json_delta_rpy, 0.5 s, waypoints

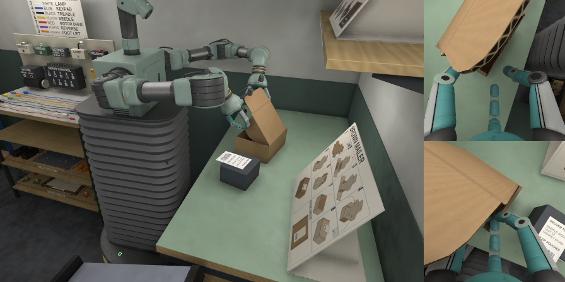R 487 22 147, 54 16 -82, -18 -93 -31, 2, tips 0 -12 147, 6 6 146, -6 4 146. L 508 209 158, 0 -45 -89, -74 -60 31, 59, tips 0 27 147, 46 -37 152, -23 -13 146. Base. Camera 571 -1003 645, -19 85 -49, 98 22 1

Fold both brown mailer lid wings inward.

{"right": {"position": {"x": -10.4, "y": 5.2, "z": -25.9}, "rotation": {"roll": -4.6, "pitch": -11.0, "yaw": 1.0}, "grip": 0.00, "thumb": {"thumb_x": 0.0, "thumb_y": 8.7, "thumb_z": -4.2}, "index": {"index_x": -6.4, "index_y": -6.2, "index_z": -4.2}, "middle": {"middle_x": 8.2, "middle_y": -5.8, "middle_z": -5.3}}, "left": {"position": {"x": -13.5, "y": 5.3, "z": -22.1}, "rotation": {"roll": 0.0, "pitch": 0.0, "yaw": -0.1}, "thumb": {"thumb_x": 0.0, "thumb_y": 0.5, "thumb_z": -0.5}, "index": {"index_x": 0.8, "index_y": 1.6, "index_z": 0.0}, "middle": {"middle_x": -0.3, "middle_y": -0.1, "middle_z": 0.1}}, "base": {"forward": -0.1, "left": 0.0, "turn_left": 0.0}}
